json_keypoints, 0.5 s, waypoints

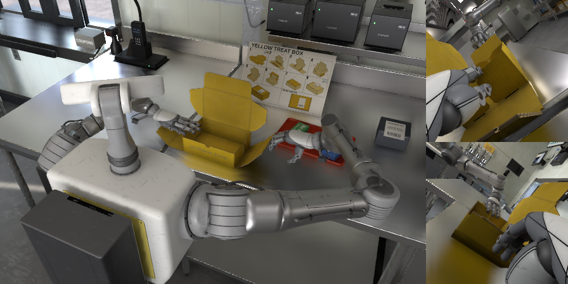R 645 -219 77, 5 44 -89, 10 89 45, 65, tips 12 11 134, 24 94 135, 6 90 135, -11 89 131. L 657 236 1, 7 -42 -91, -2 91 -42, 39, tips 30 -105 101, 29 -154 105, 5 -166 110, -20 -157 104. Base. Camera -410 -446 973, 70 34 -62, 43 -90 -1
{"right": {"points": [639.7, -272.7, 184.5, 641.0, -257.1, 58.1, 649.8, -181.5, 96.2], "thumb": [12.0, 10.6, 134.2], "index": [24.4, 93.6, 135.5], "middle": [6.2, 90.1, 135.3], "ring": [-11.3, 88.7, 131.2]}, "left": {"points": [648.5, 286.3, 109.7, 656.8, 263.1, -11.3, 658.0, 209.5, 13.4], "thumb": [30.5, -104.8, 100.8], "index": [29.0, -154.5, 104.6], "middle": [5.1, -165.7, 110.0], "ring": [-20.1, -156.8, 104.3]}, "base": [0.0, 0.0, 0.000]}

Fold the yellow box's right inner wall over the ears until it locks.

{"right": {"points": [644.9, -199.0, 178.0, 648.2, -161.3, 59.7, 653.9, -107.7, 94.4], "thumb": [13.4, 26.8, 132.1], "index": [24.6, 81.7, 134.5], "middle": [6.1, 82.7, 134.4], "ring": [-11.3, 86.9, 131.1]}, "left": {"points": [648.8, 281.9, 97.5, 654.8, 259.2, -22.1, 655.9, 218.3, -6.3], "thumb": [30.2, -104.9, 100.8], "index": [36.5, -143.4, 115.2], "middle": [5.0, -165.3, 111.0], "ring": [-25.2, -141.4, 118.7]}, "base": [0.0, -0.2, 0.000]}
